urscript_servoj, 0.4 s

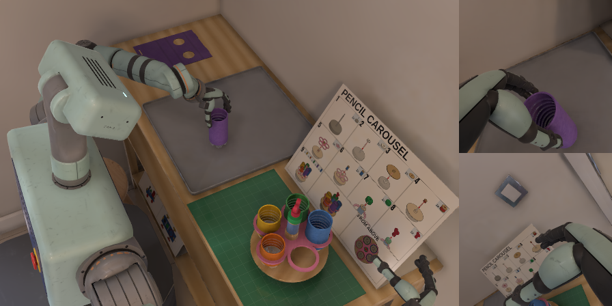R joints 10 79 28 97 -75 66 -131, 495 -402 367, 24 97 -7, 90 -25 -37, 81, tips 13 -10 103, 18 89 104, 3 90 105. L joints 40 74 -31 129 73 -96 117, 485 274 113, 9 -20 -97, -91 -42 0, 66, tips 13 0 105, 18 -78 106, 3 -79 106. Torso joints 210. Base. Camera 49 -641 1116, 30 58 -75, 89 -45 1
servoj([0.1706, 1.3764, 0.4887, 1.6845, -1.3018, 1.1566, -2.2919]) # right
rq_move(0) # right
set_thumb([0.013, -0.010, 0.103]) # right
set_index([0.018, 0.089, 0.104]) # right
set_middle([0.003, 0.090, 0.105]) # right
servoj([0.6970, 1.2859, -0.5430, 2.2518, 1.2684, -1.6809, 2.0460]) # left
rq_move(46) # left
set_thumb([0.013, 0.000, 0.105]) # left
set_index([0.018, -0.078, 0.106]) # left
set_middle([0.003, -0.079, 0.106]) # left
set_torso([0.210])
set_base([0.000, 0.000, 0.0000])

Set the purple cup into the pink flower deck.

servoj([0.6951, 1.2832, -0.5447, 2.2503, 1.2635, -1.6794, 2.0452]) # left
rq_move(80) # left
set_thumb([0.013, -0.005, 0.105]) # left
set_index([0.018, -0.073, 0.106]) # left
set_middle([0.003, -0.071, 0.106]) # left
